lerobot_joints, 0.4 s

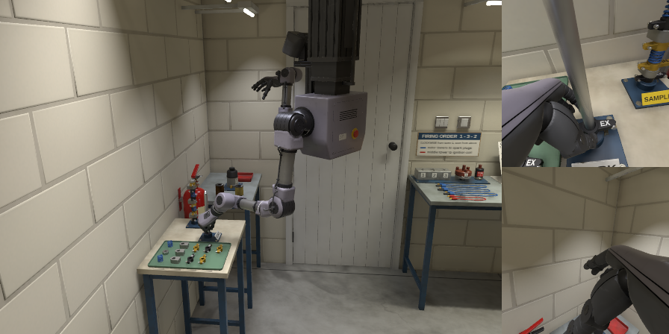R joints 61 -20 117 -5 -110 26, 579 -122 691, 45 50 -74, 89 -24 38, 96, tips 15 -12 123, 26 105 124, 5 106 125, -16 106 122, -40 102 103. L joints -3 6 87 -13 -48 71, 486 339 57, 29 -30 -91, -58 -81 8, 11, tips 15 -29 124, 22 -65 125, 5 -45 63, -12 -43 56, -28 -40 51. Torso joints 681. Base. Camera -1016 1383 912, 71 -64 -28, -67 -74 -2
{"right_j1.pos": 60.9, "right_j2.pos": -19.7, "right_j3.pos": 117.1, "right_j4.pos": -5.4, "right_j5.pos": -110.0, "right_j6.pos": 26.4, "right_grip.pos": 100, "right_thumb_x.pos": 15.0, "right_thumb_y.pos": -12.0, "right_thumb_z.pos": 123.1, "right_index_x.pos": 25.9, "right_index_y.pos": 105.4, "right_index_z.pos": 124.4, "right_middle_x.pos": 5.0, "right_middle_y.pos": 106.3, "right_middle_z.pos": 125.3, "right_ring_x.pos": -16.1, "right_ring_y.pos": 106.2, "right_ring_z.pos": 121.7, "right_little_x.pos": -39.7, "right_little_y.pos": 102.0, "right_little_z.pos": 103.2, "left_j1.pos": -3.2, "left_j2.pos": 5.7, "left_j3.pos": 87.0, "left_j4.pos": -13.2, "left_j5.pos": -48.5, "left_j6.pos": 71.4, "left_grip.pos": 11, "left_thumb_x.pos": 15.4, "left_thumb_y.pos": -29.0, "left_thumb_z.pos": 123.7, "left_index_x.pos": 22.1, "left_index_y.pos": -65.0, "left_index_z.pos": 124.6, "left_middle_x.pos": 5.0, "left_middle_y.pos": -44.6, "left_middle_z.pos": 63.1, "left_ring_x.pos": -11.8, "left_ring_y.pos": -42.7, "left_ring_z.pos": 55.6, "left_little_x.pos": -27.7, "left_little_y.pos": -40.2, "left_little_z.pos": 50.9, "t1.pos": 681.3, "forward.pos": 0.0, "left.pos": 0.0, "turn_left.pos": 0.0}

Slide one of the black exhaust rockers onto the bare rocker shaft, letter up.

{"right_j1.pos": 60.9, "right_j2.pos": -19.7, "right_j3.pos": 117.1, "right_j4.pos": -5.4, "right_j5.pos": -110.0, "right_j6.pos": 26.5, "right_grip.pos": 100, "right_thumb_x.pos": 15.0, "right_thumb_y.pos": -12.0, "right_thumb_z.pos": 123.1, "right_index_x.pos": 25.9, "right_index_y.pos": 105.4, "right_index_z.pos": 124.4, "right_middle_x.pos": 5.0, "right_middle_y.pos": 106.3, "right_middle_z.pos": 125.3, "right_ring_x.pos": -16.1, "right_ring_y.pos": 106.2, "right_ring_z.pos": 121.8, "right_little_x.pos": -39.7, "right_little_y.pos": 102.0, "right_little_z.pos": 103.2, "left_j1.pos": -2.9, "left_j2.pos": 5.5, "left_j3.pos": 84.6, "left_j4.pos": -14.1, "left_j5.pos": -46.4, "left_j6.pos": 72.2, "left_grip.pos": 0, "left_thumb_x.pos": 18.4, "left_thumb_y.pos": -43.8, "left_thumb_z.pos": 119.7, "left_index_x.pos": 21.3, "left_index_y.pos": -50.9, "left_index_z.pos": 120.1, "left_middle_x.pos": 5.0, "left_middle_y.pos": -44.7, "left_middle_z.pos": 63.1, "left_ring_x.pos": -11.6, "left_ring_y.pos": -42.3, "left_ring_z.pos": 55.9, "left_little_x.pos": -27.3, "left_little_y.pos": -39.4, "left_little_z.pos": 51.6, "t1.pos": 681.4, "forward.pos": 0.2, "left.pos": 0.2, "turn_left.pos": 0.0}
